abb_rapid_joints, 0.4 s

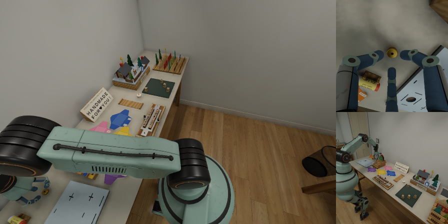R joints -20 55 65 -3 53 -162, 587 216 45, 0 0 -100, -100 -5 0, 36, tips 0 -26 147, 22 13 147, -23 13 147. Torso joints 283. Base. Head -73 51. Camera -6 137 728, 18 -61 -77, -96 -29 0
MoveAbsJ [-19.5,54.6,65.2,-3.2,53.0,-161.6], vmax, fine, tool0;
g_MoveTo 36.0;
Set_thumb [0.0,-26.0,146.6];
Set_index [22.4,13.0,146.6];
Set_middle [-22.8,12.8,146.6];
Set_torso [282.7];
Set_base [0.0,0.0,0.0];
Set_head [-73.3,50.5];

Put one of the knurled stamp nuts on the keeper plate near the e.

MoveAbsJ [-19.3,56.9,64.8,-3.3,51.2,-161.7], vmax, fine, tool0;
g_MoveTo 24.6;
Set_thumb [0.0,-23.7,146.6];
Set_index [19.8,11.9,146.3];
Set_middle [-19.7,10.9,146.3];
Set_base [0.1,-0.2,0.0];
Set_head [-73.2,50.6];
